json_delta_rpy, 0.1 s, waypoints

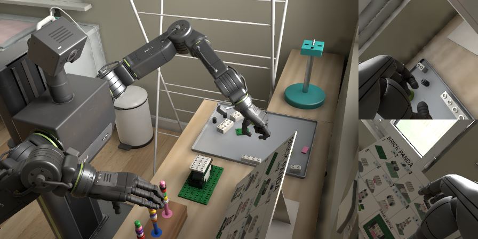R 470 -280 286, 31 14 -94, 85 40 34, 81, tips 13 -10 103, 18 89 104, 3 90 105, -11 90 102, -24 88 86. L 605 199 102, 1 -1 -100, -100 9 -1, 13, tips 14 -20 90, 15 -56 90, 5 -37 62, -8 -34 55, -18 -33 49. Base. Camera 771 -652 854, -36 70 -61, 91 40 -8

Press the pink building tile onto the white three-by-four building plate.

{"right": {"position": {"x": 1.0, "y": -0.4, "z": -0.6}, "rotation": {"roll": -0.2, "pitch": 0.4, "yaw": -0.6}}, "left": {"position": {"x": 72.1, "y": 54.3, "z": -20.9}, "rotation": {"roll": -0.3, "pitch": 0.5, "yaw": 3.1}, "grip": 0.18, "thumb": {"thumb_x": 0.0, "thumb_y": 0.0, "thumb_z": 1.0}, "index": {"index_x": -1.0, "index_y": -3.0, "index_z": 1.0}, "middle": {"middle_x": 0.0, "middle_y": 0.0, "middle_z": 1.0}, "ring": {"ring_x": 0.0, "ring_y": 0.0, "ring_z": 1.0}, "little": {"little_x": 0.1, "little_y": -0.7, "little_z": 0.2}}, "base": {"forward": 0.8, "left": -0.4, "turn_left": 0.0}}
